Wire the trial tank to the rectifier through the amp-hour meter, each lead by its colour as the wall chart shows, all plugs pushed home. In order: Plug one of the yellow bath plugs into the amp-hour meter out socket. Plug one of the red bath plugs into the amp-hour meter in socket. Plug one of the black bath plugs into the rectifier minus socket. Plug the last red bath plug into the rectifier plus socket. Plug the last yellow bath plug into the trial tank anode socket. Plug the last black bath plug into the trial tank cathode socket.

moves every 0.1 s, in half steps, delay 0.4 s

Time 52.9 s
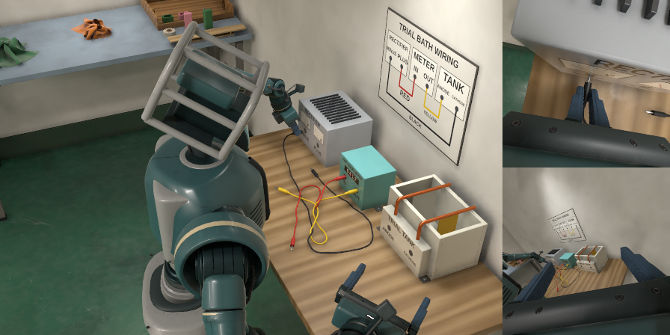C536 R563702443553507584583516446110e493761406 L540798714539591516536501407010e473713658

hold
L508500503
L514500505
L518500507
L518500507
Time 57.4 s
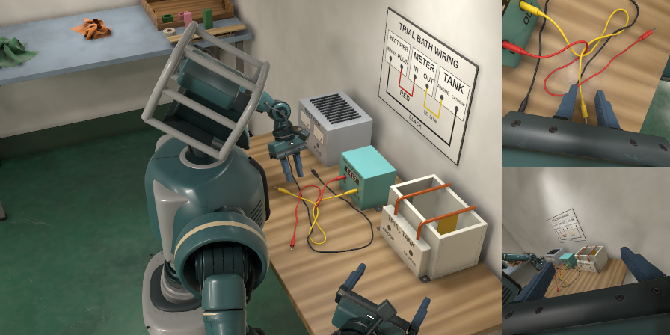C536 R563702443553507584583516446110e493761406 L534792635520591465411502454030e461700655

L495504424500538500500
L495504426500536500500
L497504426500536500500
L497504428500536502500
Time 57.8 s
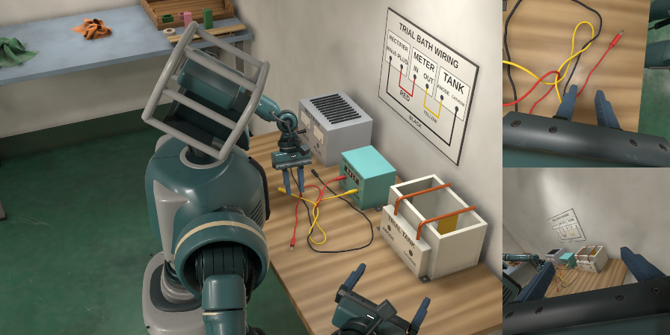C536 R563702443553507584583516446110e493761406 L533793618508592461402501481030e466705657

L498502442500530502500
L497502458500522500500
L499500478
hold
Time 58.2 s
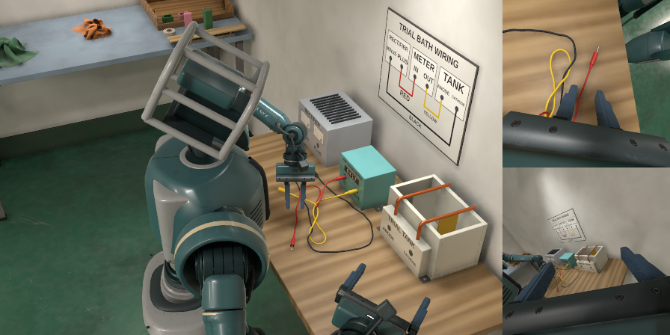C536 R563702443553507584583516446110e493761406 L532794602497592460400500509030e474714658

L500500500
hold
hold
hold
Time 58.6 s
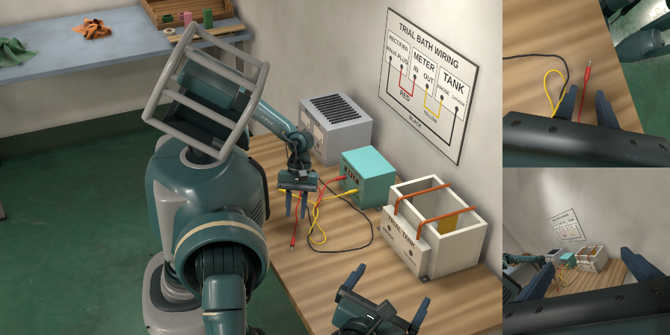C536 R563702443553507584583516446110e493761406 L531794596493592461402500519030e478718658

L497516490500500500492
L495532478
L494548466
L494554464
L494550470
L495540482
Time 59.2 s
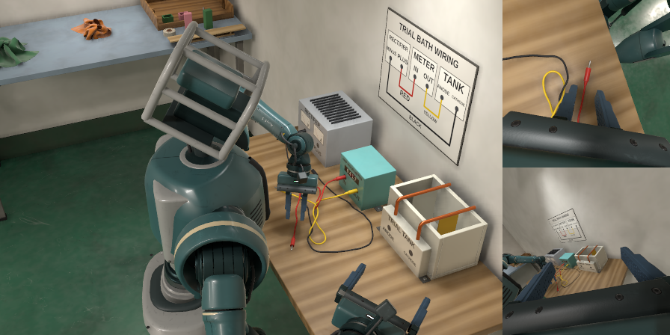C536 R563702443553507584583516446110e493761406 L531798594493592461402500519022e479720657

L498528492e512510497
L498518496
hold
L500502500
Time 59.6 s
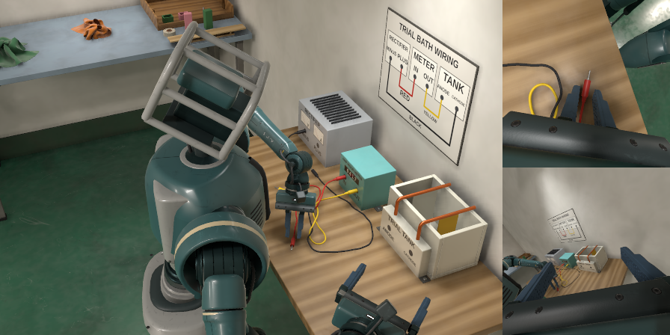C536 R563702443553507584583516446110e493761406 L530809588493592461402500519022e484727656

L500500500500500500478
hold
hold
hold
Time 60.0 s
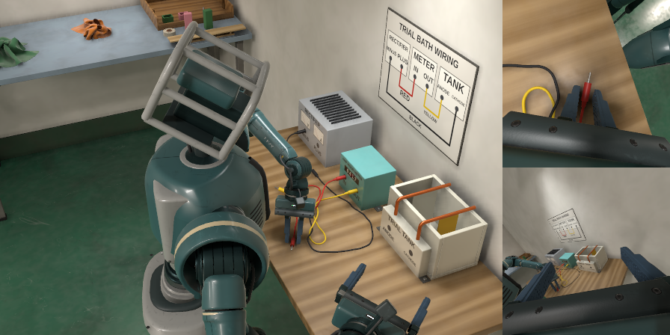C536 R563702443553507584583516446110e493761406 L529811588493592461402500519022e485728656

hold
hold
L501488508500494500500
L503472516500486500500
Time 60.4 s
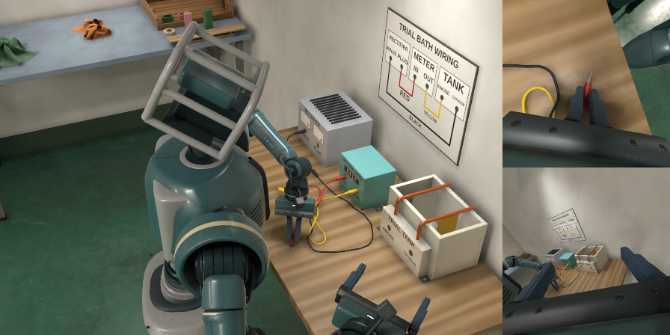C536 R563702443553507584583516446110e493761406 L529811588493592461402500519011e485728656

L504460526500480500500
L504456536498474500500
L507462546498468500500
L507472552500464500500
L507480554500462500500
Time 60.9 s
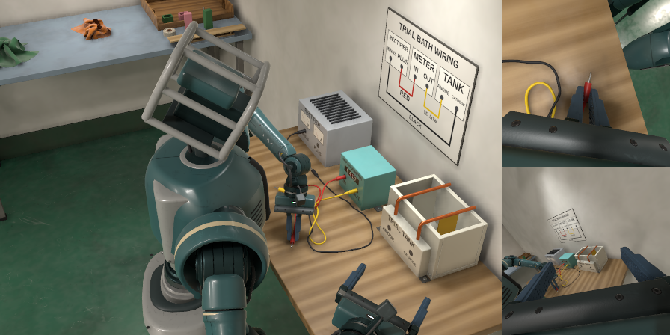C536 R563702443553507584583516446110e493761406 L530807590496592460401500512010e481723657

L506482556500462500500
L506482558500462500500
L508484558500464500500
L507484556502464500500
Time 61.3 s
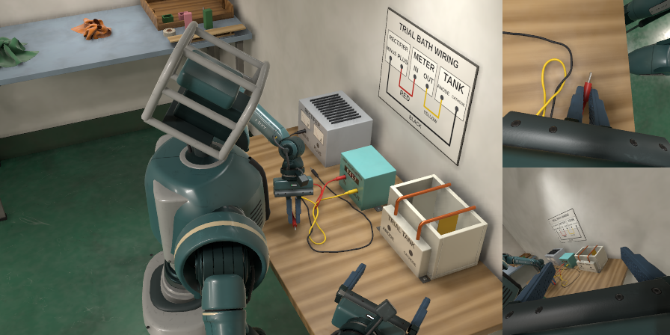C536 R563702443553507584583516446110e493761407 L531799600506591460401500487010e472712658

L507484556502462500500
L508486558500462500500
L508488562500462500500
L508492566500462500500
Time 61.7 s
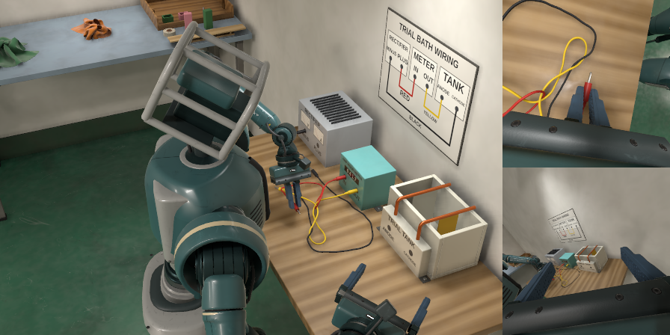C536 R563702443553507584583516446110e493761407 L533795613517591463409500459010e465703656

L508498568500462500500
L508500570500462500500e484496495
L508502570502462500500
L508500570502462500500
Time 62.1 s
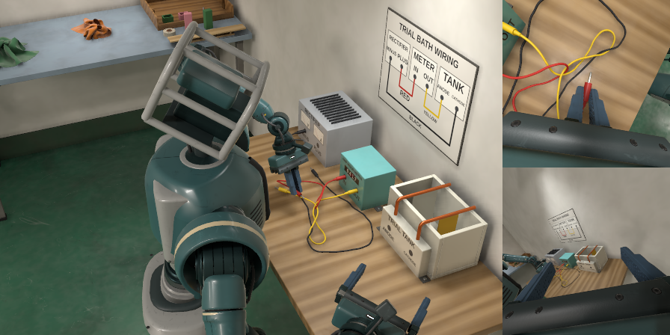C536 R563702443553507584583516446110e493761407 L535792626527591470425500434010e460698655

L506500570500462500500
L509502572500462500500
L509502572502462500500
L508500570502462500500
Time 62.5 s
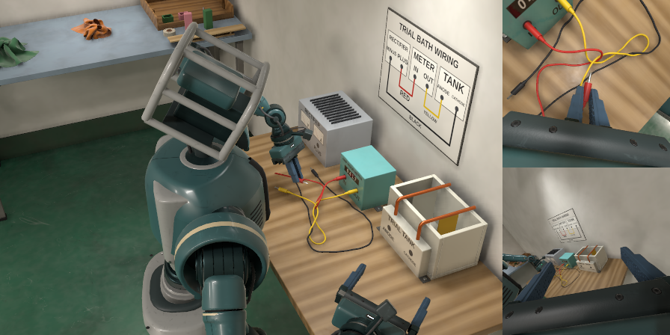C536 R563702443553507584583516446110e493761406 L537792641534592479447500415010e458697654

L508500570500462500500
L508502570500464500500
L508502570500462500500
L508502570502462500500
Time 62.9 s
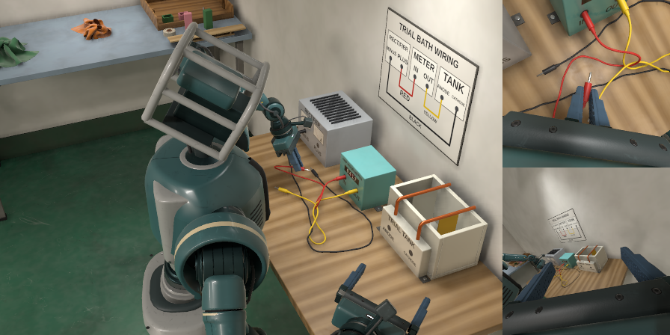C536 R563702443553507584583516446110e493761406 L539792657539591490474500404011e459697654

L508506568502462500500
L508514562500462500500
L510520558500464500500
L507520544502472502500
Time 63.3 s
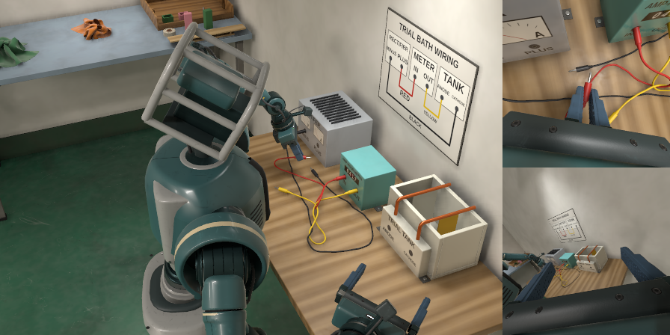C536 R563702443553507584583516446110e493761406 L541793672540591501502500400011e461698655

L506516532502480500500
L501508516502488500500
L500502504
L500500500500500500500
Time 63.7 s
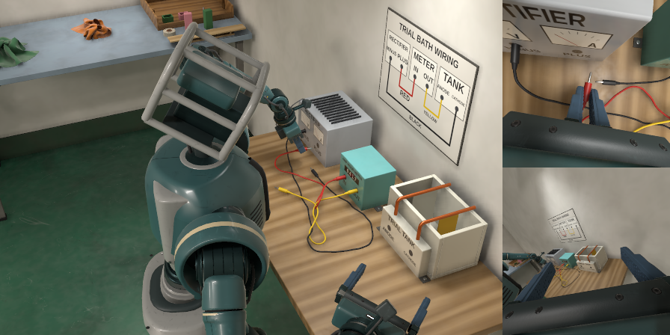C536 R563702443553507584583516446110e493761406 L543796685539592511529500404011e465703656

L500500500
hold
L502500502
L508500503
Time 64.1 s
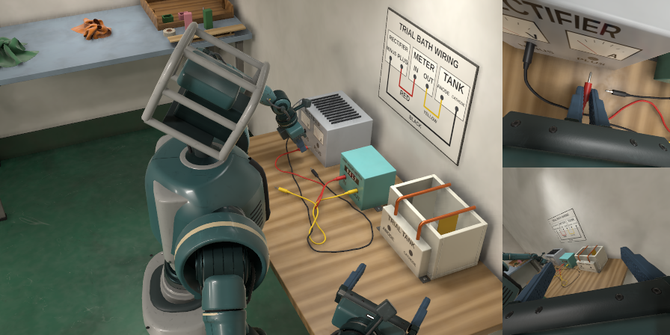C536 R563702443553507584583516446110e493761406 L543797688537592515536501407011e466704657

L518502507
L521502509
L518502507
L514502505
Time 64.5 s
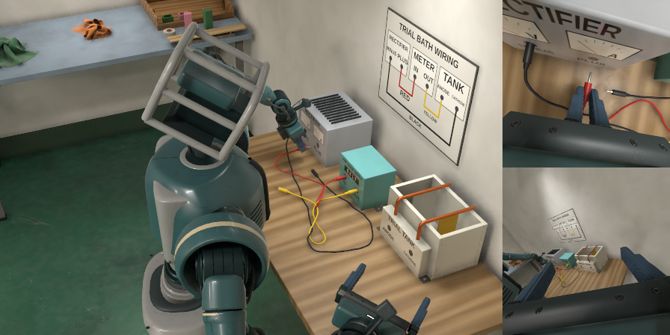C536 R563702443553507584583516446110e493761406 L544798688537592515536500407011e467704657

L512502505
L510502505
L510502503
hold
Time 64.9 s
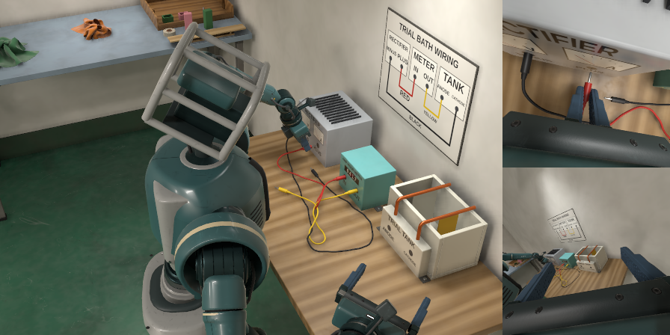C536 R563702443553507584583516446110e493761406 L548798690537592515536500407011e469708657

hold
hold
L508502501
L514500505
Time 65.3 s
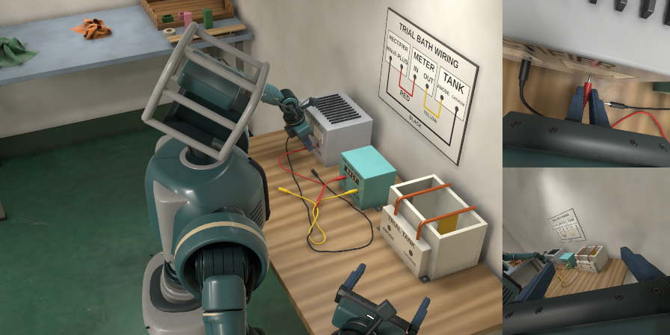C536 R563702443553507584583516446110e493761406 L550798691537592515536500407011e470709658

L518500507
L520502507
L520502507
L523502509
hold
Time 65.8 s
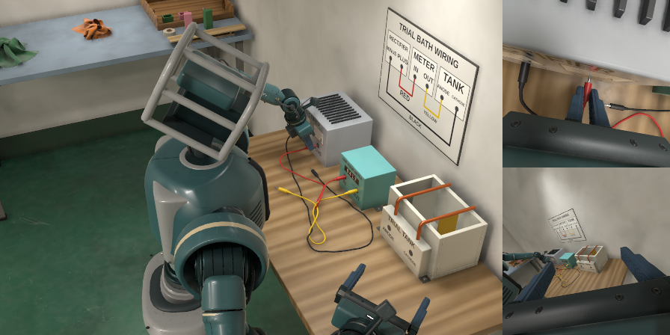C536 R563702443553507584583516446110e493761406 L551798691537592515536500407011e471711658

hold
L506500502
L498500498
L498500498
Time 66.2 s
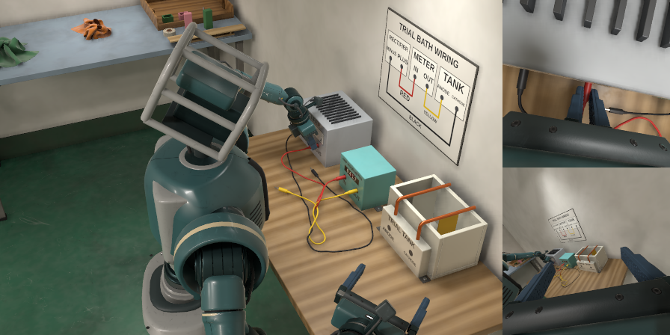C536 R563702443553507584583516446110e493761406 L552798692536592514536500407011e473713658

L498500498
hold
hold
L498500498498500500515
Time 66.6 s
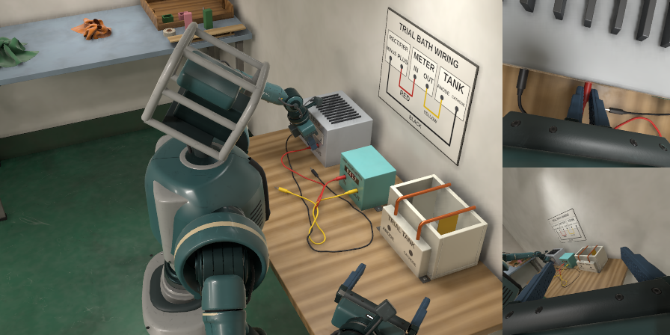C536 R564703443553507584583516446110e493761406 L553798692537592515536500407011e472711658

L498500498498500500510
hold
hold
L494492498500498500509
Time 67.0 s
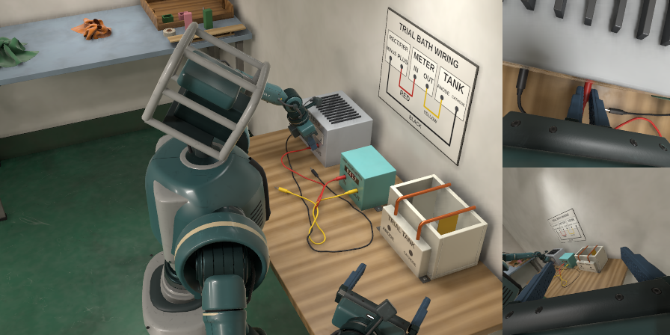C536 R563702443553507584583516446110e493761406 L552798692538592514536500407011e472711658

L486478495500492500500
L479468487500484500500
L477468479500476500500
L476476475500470500500
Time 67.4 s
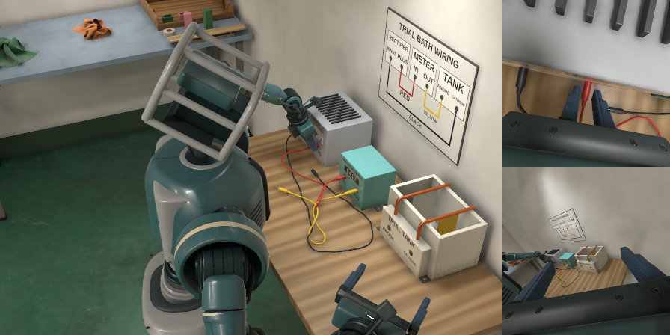C536 R563702443553507584583516446110e493761406 L552798691537592514537500407025e471711658

L480488471500464500500
L484494469500462500500e492494499
L486496469500462500500
L486498469498460500500
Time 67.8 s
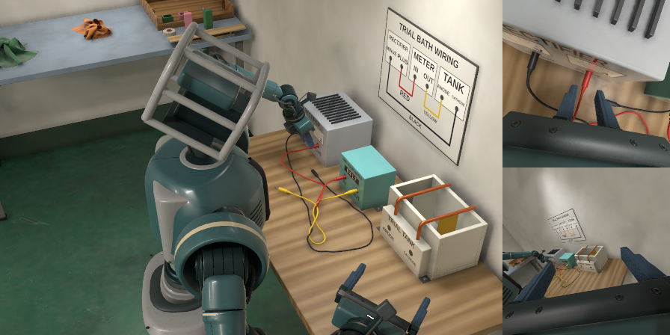C536 R563702443553507584583516446110e493761406 L547791687534592521552500415030e466703657

L484500469498460502500
L486498471500462500500
L486500471500462500500
L488502471498460500500
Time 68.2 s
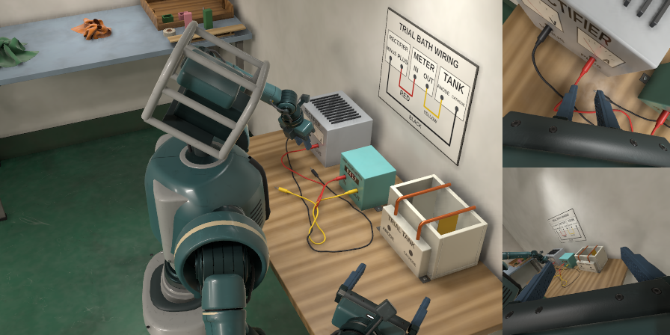C536 R563702443553507584583516446110e493761407 L543790680527592529574499433030e465702656

L490502471498460500500
L492504470500462500500
L492504470500462500500
L492504472500462500500
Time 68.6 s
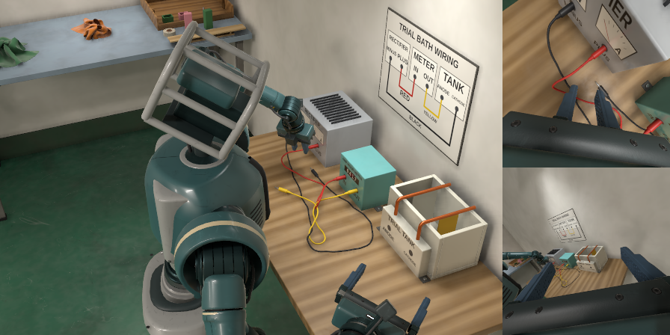C536 R563702443553507584583516446110e493761407 L540790674517592535591499458030e466703657

L492504472498462502500
L492504470498462502500
L492504470500460500500
L492504472500462500500
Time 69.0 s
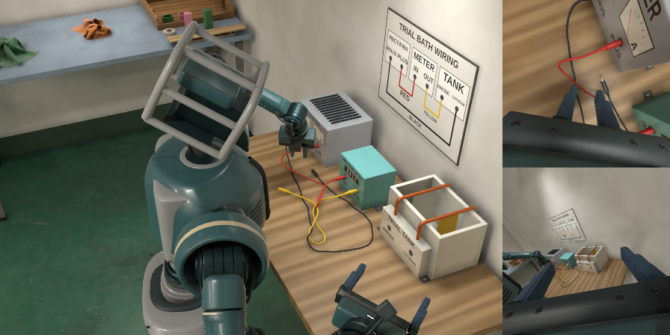C536 R563702443553507584583516446110e493761407 L538791668507592539599499486030e469707657

L492504472500462500500
L492504472500462500500
L492504470498462500500
L492504470498462500500
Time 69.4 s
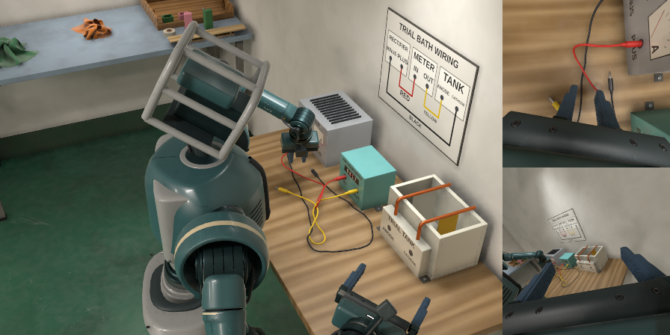C536 R563702443553507584583516446110e493761407 L536792661495592538599499515030e473712658

L492504472500462500500
L492504472500462502500
L490504473500462502500
L492504472500462500500
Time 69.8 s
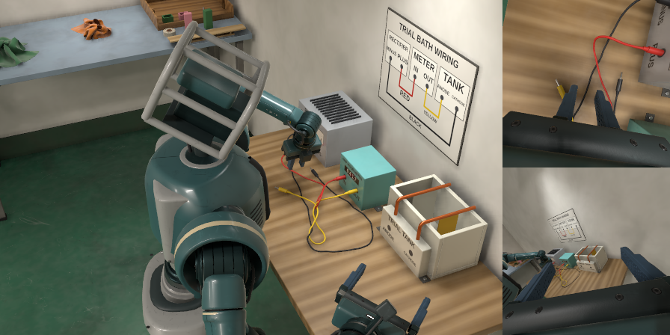C536 R563702443553507584583516446110e493761407 L534793655484593534590499543030e476716658

L492504472498462500500
L493504476498468500500
L493502482500474500500
L495502488500484500500
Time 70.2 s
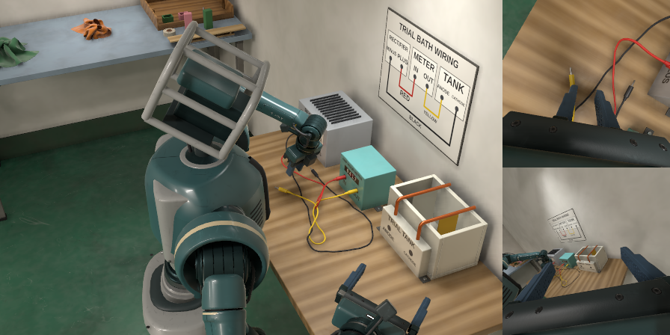C536 R563702443553507584583516446110e493761407 L533794649475593528574500568030e480719657

L500502494
hold
L500500500500500500500
hold
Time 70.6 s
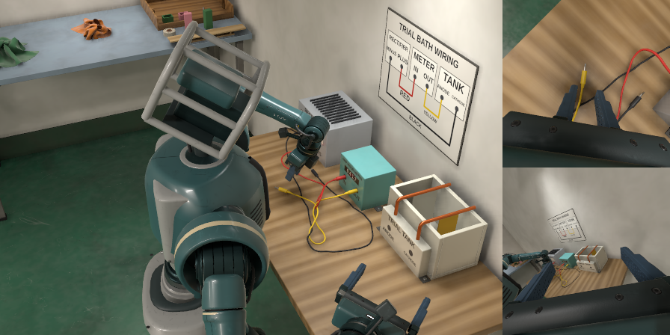C536 R563702443553507584583516446110e493761407 L531794645470593522559500581030e481721657

L496508502500498500492
L488524507
L483540511500496500500
L477552513500494500500
L479552511500494500500
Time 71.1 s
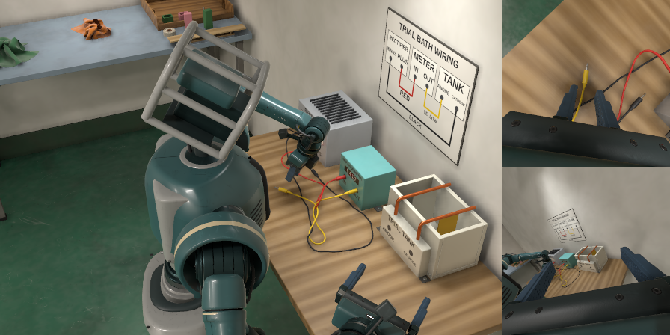C536 R563702443553507584583516446110e493761407 L531794645470593522558500581030e481721657

L484544507
L492532504
L496522502
L500512500
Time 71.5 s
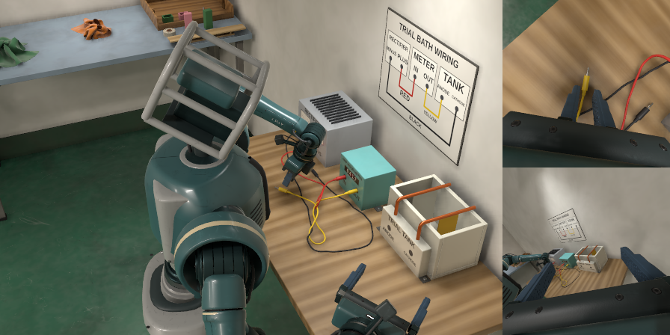C536 R563702443553507584583516446110e493761407 L527804647468593521555500583022e480722657

L500504500
hold
L500500500500498500478
hold
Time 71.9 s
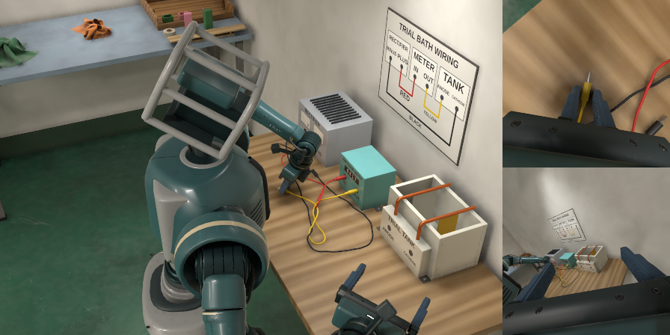C536 R563702443553507584583516446110e493761407 L526810648468593520555500584022e481724657

L500500500500500500500
hold
hold
hold
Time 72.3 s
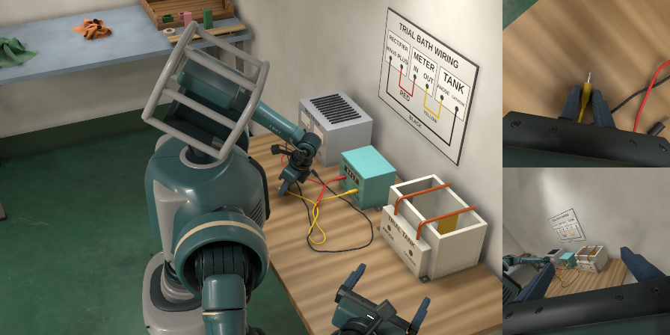C536 R563702443553507584583516446110e493761407 L526811648468593520554500584016e481724657

L502488498500504500500
L506476494500506500500
L509464491500510500500
L511456489500514500500
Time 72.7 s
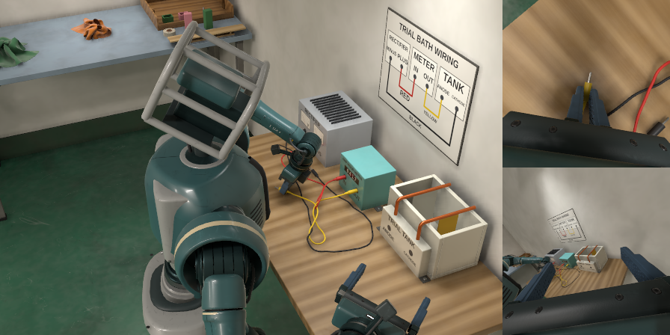C536 R563702443553507584583516446110e493761407 L526811648468593520554500584010e481724657

L515446485500518500500
L517440481500522500500
L521436479500526500500
L521436477500530502500
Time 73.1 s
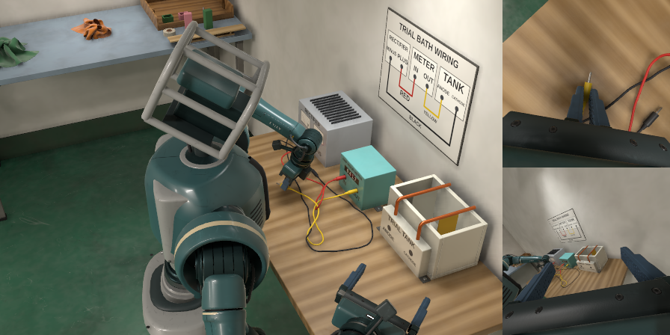C536 R563702443553507584583516446110e493761407 L527803646470593523561500580010e480721657

L522440475500534500500
L526440472500538500500
L526440472500538500500
L524442472500536500500
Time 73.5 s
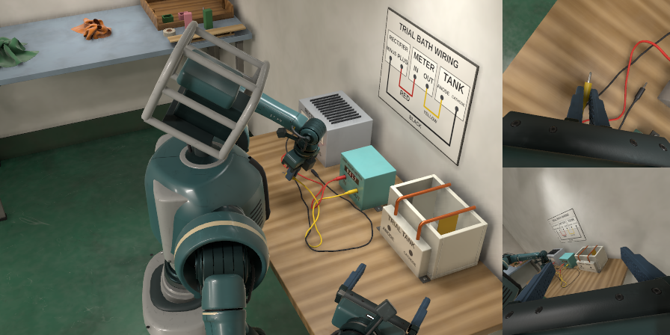C536 R563702443553507584583516446110e493761407 L531789642475593528575500566010e480719657

L524444472500538500500
L526444472500538500500
L530454468500536500500e532508496
L534464462500538500500e540512494
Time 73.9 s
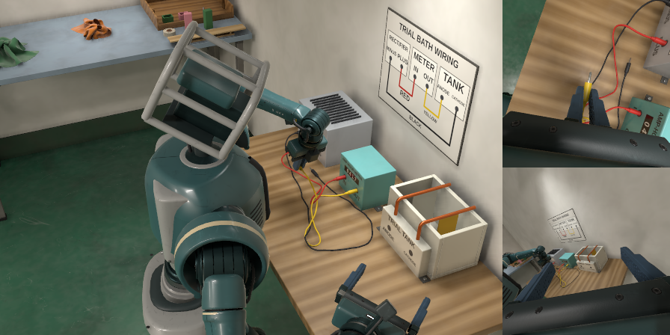C536 R563702443553507584583516446110e493761407 L537776635484593534591500542010e483720657

L539478453500538502500e550522491
L543490449500538500500e555518487
L547504443500538500500e559512484
L550514437498538500500e563506480
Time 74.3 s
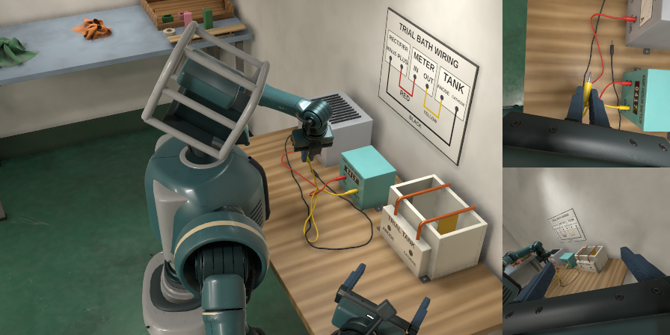C536 R563702443553507584583516446110e493761407 L543766628495593538599500514010e489722656

L554518434498538500500e565498478
L552520437500536500500e563494476
L552520437500536498500e559494474
L554520434498538498500
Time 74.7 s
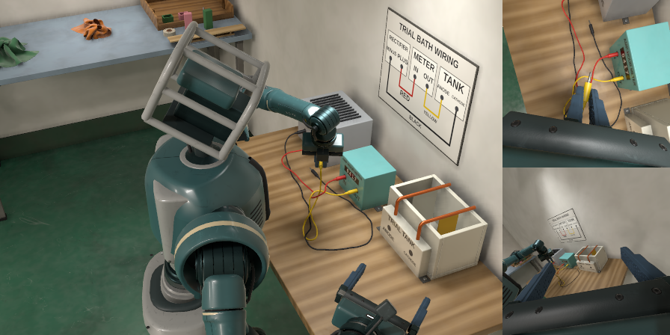C536 R563702443553507584583516446110e493761406 L553766616505593537599500485010e503725652

L552520437498538500500
L548524439498538500500
L545530447500538498500
L541536455500538498500
